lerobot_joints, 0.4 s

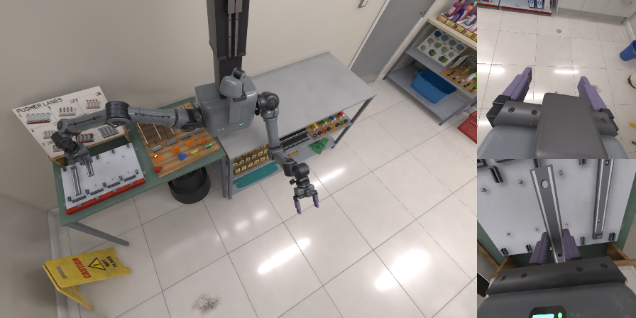R joints -9 127 -105 67 39 56 -75, 7 -851 981, 0 0 -100, 16 -99 0, 27. L joints 33 2 -9 105 20 -87 -11, 675 217 997, 78 0 -62, 0 -100 0, 94. Torso joints 307. Base. Camera 847 -280 2075, -46 20 -87, 34 94 4
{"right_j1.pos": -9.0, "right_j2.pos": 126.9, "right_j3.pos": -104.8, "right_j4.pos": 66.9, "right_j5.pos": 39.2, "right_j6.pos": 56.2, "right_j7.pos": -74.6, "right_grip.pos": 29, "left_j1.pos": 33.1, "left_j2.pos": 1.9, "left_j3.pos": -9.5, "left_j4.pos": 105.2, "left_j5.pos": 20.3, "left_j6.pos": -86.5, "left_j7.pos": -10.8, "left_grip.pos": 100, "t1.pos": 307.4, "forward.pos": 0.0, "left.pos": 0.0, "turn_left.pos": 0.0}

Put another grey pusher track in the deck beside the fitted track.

{"right_j1.pos": -8.5, "right_j2.pos": 126.8, "right_j3.pos": -104.8, "right_j4.pos": 66.1, "right_j5.pos": 38.9, "right_j6.pos": 56.7, "right_j7.pos": -74.1, "right_grip.pos": 0, "left_j1.pos": 33.2, "left_j2.pos": 1.8, "left_j3.pos": -9.9, "left_j4.pos": 105.0, "left_j5.pos": 20.5, "left_j6.pos": -86.4, "left_j7.pos": -10.5, "left_grip.pos": 100, "t1.pos": 307.5, "forward.pos": 0.8, "left.pos": -2.5, "turn_left.pos": 0.0}
